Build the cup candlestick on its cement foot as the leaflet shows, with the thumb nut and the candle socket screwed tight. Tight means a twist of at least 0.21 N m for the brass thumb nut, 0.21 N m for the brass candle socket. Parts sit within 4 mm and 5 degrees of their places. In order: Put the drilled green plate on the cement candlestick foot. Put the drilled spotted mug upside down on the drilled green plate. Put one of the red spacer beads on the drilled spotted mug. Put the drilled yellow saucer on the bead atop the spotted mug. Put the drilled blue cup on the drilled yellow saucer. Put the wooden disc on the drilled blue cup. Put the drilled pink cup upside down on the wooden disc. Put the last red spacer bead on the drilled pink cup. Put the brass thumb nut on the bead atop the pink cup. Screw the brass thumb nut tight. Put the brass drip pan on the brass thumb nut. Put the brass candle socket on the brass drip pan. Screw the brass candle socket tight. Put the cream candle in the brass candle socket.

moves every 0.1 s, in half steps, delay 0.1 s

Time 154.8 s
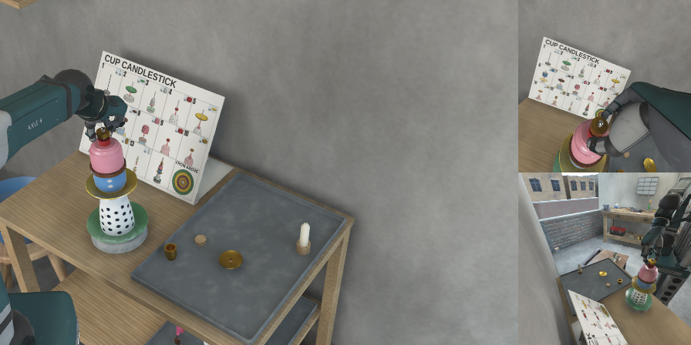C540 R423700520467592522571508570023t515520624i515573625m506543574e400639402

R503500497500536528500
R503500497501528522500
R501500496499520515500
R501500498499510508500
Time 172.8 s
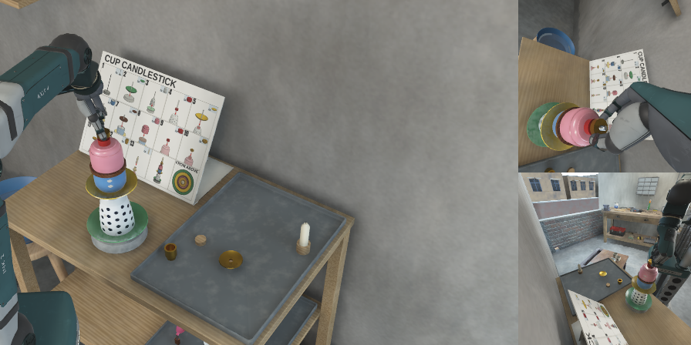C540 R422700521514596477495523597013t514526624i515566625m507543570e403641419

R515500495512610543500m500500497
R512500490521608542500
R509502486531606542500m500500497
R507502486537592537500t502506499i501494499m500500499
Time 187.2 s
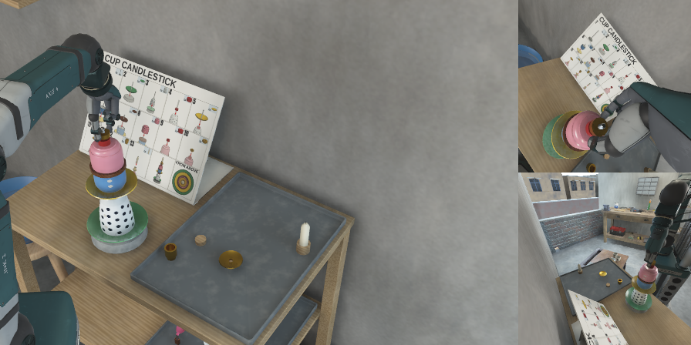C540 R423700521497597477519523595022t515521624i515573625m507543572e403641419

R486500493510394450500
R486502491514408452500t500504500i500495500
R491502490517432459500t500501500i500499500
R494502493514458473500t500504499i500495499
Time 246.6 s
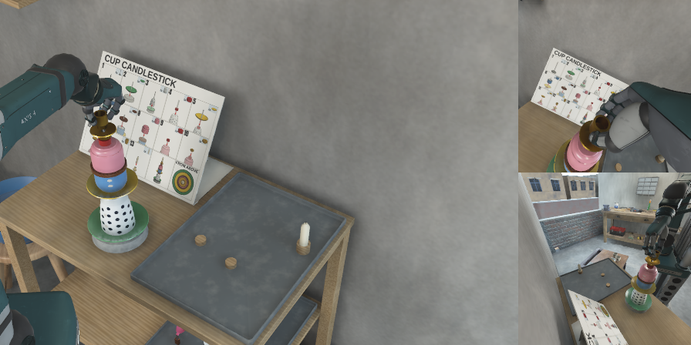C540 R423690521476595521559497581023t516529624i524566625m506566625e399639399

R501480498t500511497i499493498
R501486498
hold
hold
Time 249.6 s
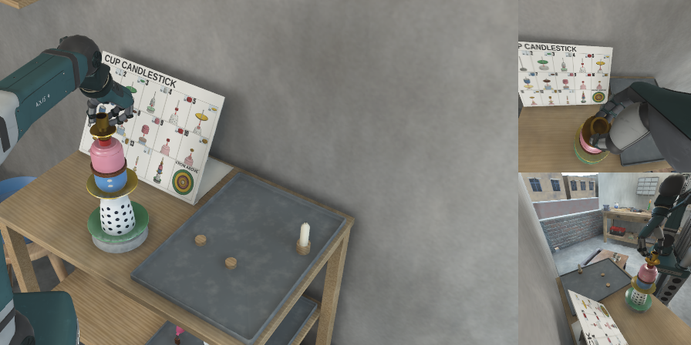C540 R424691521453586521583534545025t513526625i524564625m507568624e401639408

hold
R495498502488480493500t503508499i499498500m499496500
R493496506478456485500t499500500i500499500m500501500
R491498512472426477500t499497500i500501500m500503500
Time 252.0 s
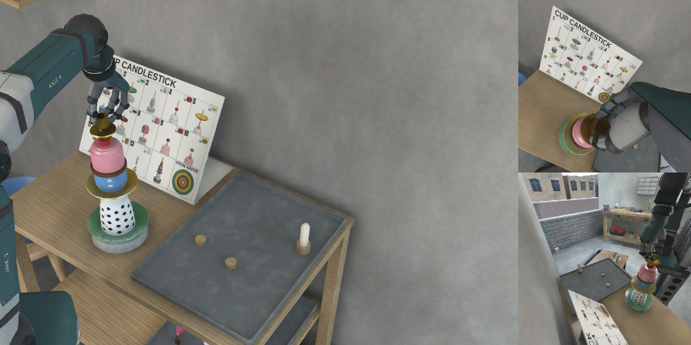C540 R423691522462592491565533568025t515527624i524566625m506569624e404641420

R502504488523556519500t500499500i500501500m500501500
R500502496505512504500t500497500i500504500m500503500
R499500504485468490500t500496500
R496500511472430477500t500497500
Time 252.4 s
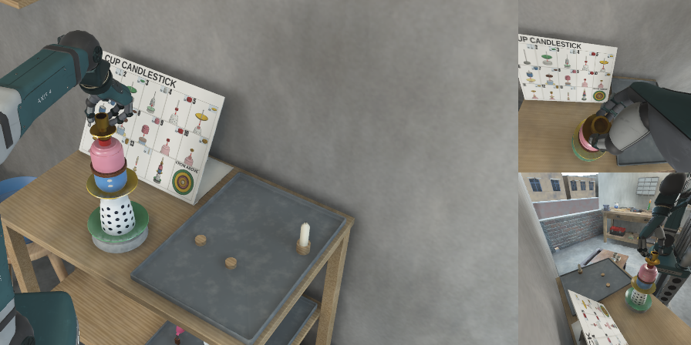C540 R423691521455588512579534551030t515525624i524569625m507572624e402639410

R493500512470404472500t500498500i500502500
R490500509476390468500t500498500i500502500
R486500508484388468500
R486498503490388469500i500502500
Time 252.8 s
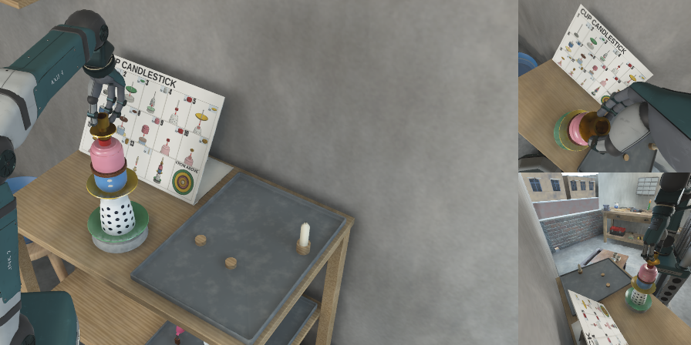C540 R423691522482594471535534587035t514522624i524571625m507572624e405642423

R485500499497388467500t501505501i500497501m500496501
R485500494505388463500
R486500491510392461500t500505500i500496500m500496500
R490502492513414464500t500502500m500498500
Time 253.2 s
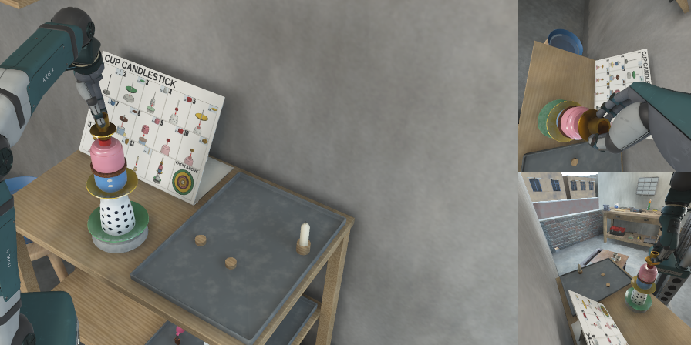C540 R422691521531592476468534589029t515525625i524569626m506569625e404642424

R494502493514444475500t500505498i500497499m500498499
R496500499504488495500t500509498i499496499m500497499
R500498504492532516500t500511497i499495499m500496499
R507498509486572531500i499495499
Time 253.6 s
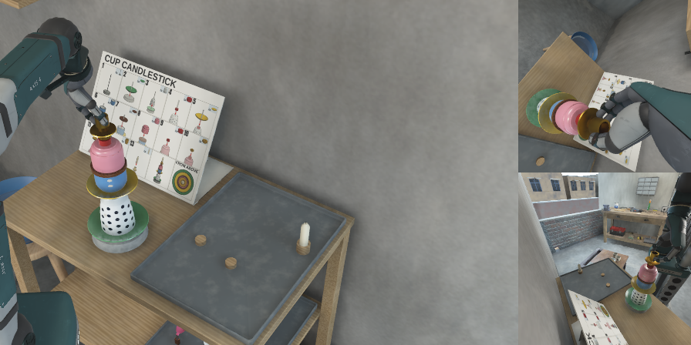C540 R422691521544589489452534581026t515527624i524568625m506568625e402641418

R512498509486598537500t501512497i499495499m500496498
R512498507492610540500
R514500503497612535500m500495498
R514498497505614534500t502512497
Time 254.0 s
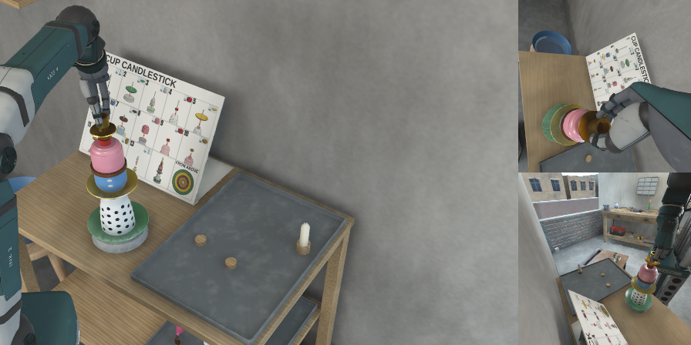C540 R422691522505594466503534594025t514527624i523566625m506568624e404642425

R513500494512614532500
R511500489520612531500
R509502486527608531500t502509498i500498500m500496500
R505502487528586528500t501503500i500499500m500498500
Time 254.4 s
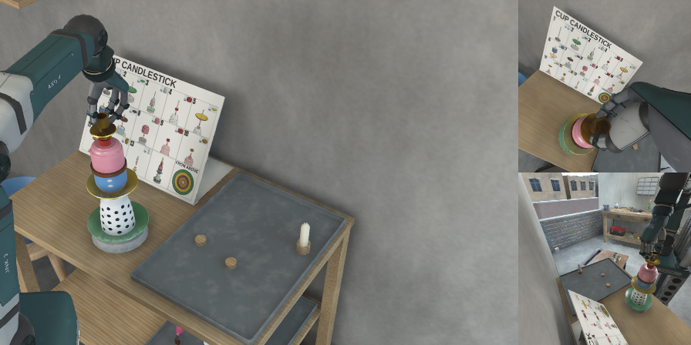C540 R423691522462592491565533569025t514527624i523566625m507569624e404641420

R504502489523558519500t500499500i500501500m500501500
R501502496504514506500t500496500i500503500m500503500
R499500504485470490500t500495500i500504500m500503500
R497500509472430477500
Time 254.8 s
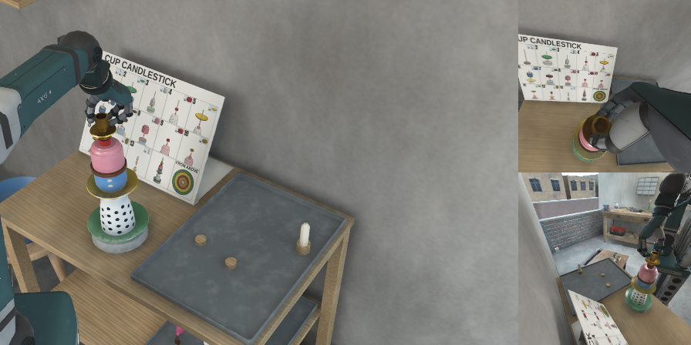C540 R423691521455588512579534551030t514525624i524569625m507572625e402639410

R493500512470404472500t500496500
R489500511475392469500t501498500i500501500m500499500
R486500508484386468500i500502500
R487498501491386467500m500500501
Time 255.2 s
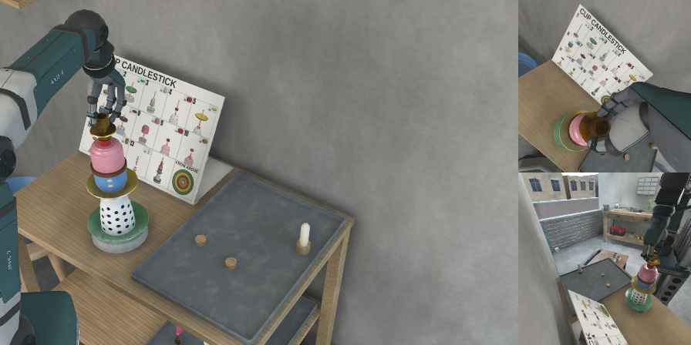C540 R423691522488594468527534590036t515521624i524572625m507572625e405642425

R485500499497388467500t500506500i500495500m500496501
R484502496503388463500t500506500i500495500
R486500493510392461500i500495500m500494500
R491500490515414465500t500501500i500499500m500499500
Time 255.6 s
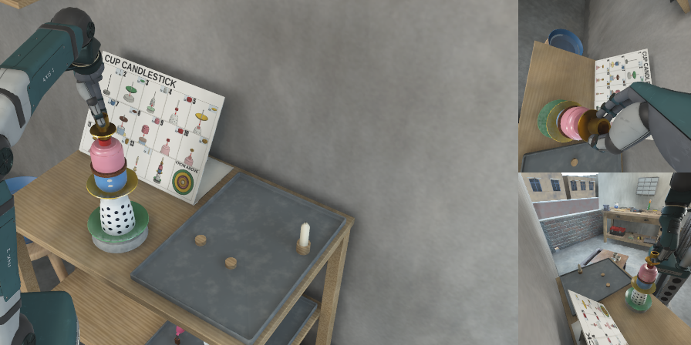C540 R422691521537591481461534586028t515525625i524568625m507568626e403641421

R493502491514440473500t500505499i500498500m500498499
R496502494508468484500t500509498i499495499m499496498
Rt500508498i499496499m500497499
Ri499495498
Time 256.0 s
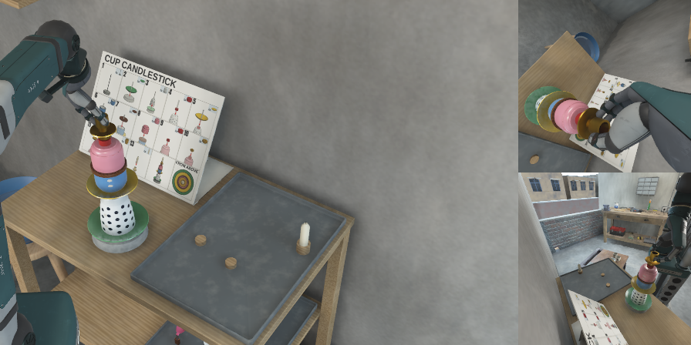C540 R422691521551586500443534574026t516527624i524568626m506567625e401640414

Rt500508498m500497499
R499498502499504502500t499506498i500496499m500498499
R503498503494520511500
R504498506488544521500
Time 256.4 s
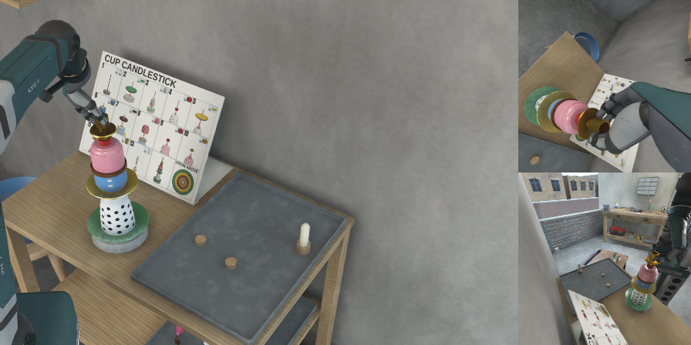C540 R422691521548587495446534577026t515526624i524568625m507567625e402640416

R507496509486572533500
R512496509486596537500
R515498506492608538500t501508498m500497499
R515500501499612536500t501507499i500499500
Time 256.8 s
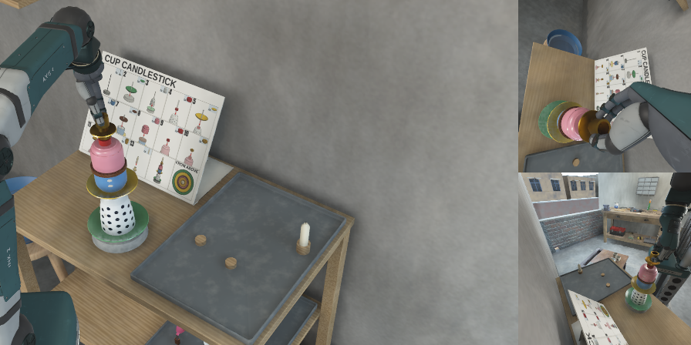C540 R422691522518593469486534593026t514526624i524566625m507568625e404642424

R514500497507614533500
R514500492512614532500t502508499
R511502489520612531500t502509498i499498499
R509502486527606531500t502507498
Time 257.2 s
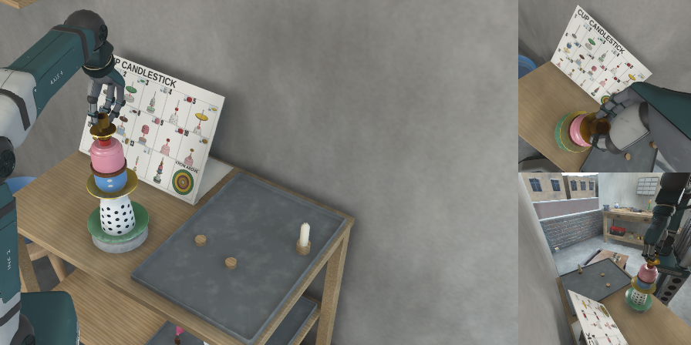C540 R423691522470593480553534578026t514527624i524566625m507569625e405642423

R506502485529584526500t500502500i500499500m500498500
R504502489523556519500t500498500i500501500m500501500
R501502496505512504500t500496500i500503500m500503500
R499502504485468490500t500495500i500504500m500503500
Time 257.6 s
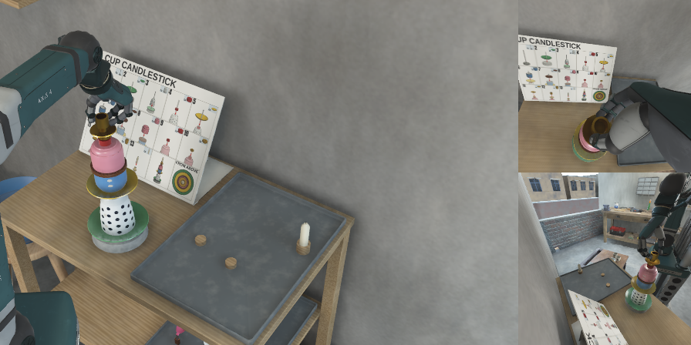C540 R423691521454587517581534548028t514525624i524567625m507570625e402639410

R497500509472430477500
R493500512470404472500i500503500
R489498511476390468500t501499500
R486500508484388468500
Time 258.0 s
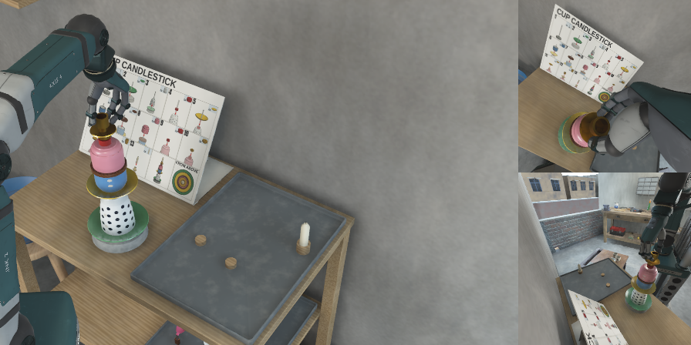C540 R423691522477594474543534584036t514521624i524571625m507573625e405642423

R485500501490388469500i500501500
R484500498497388467500t501505500i500497500m499495500
R484500496505388463500
R486500493510392461500i500497500m500495500
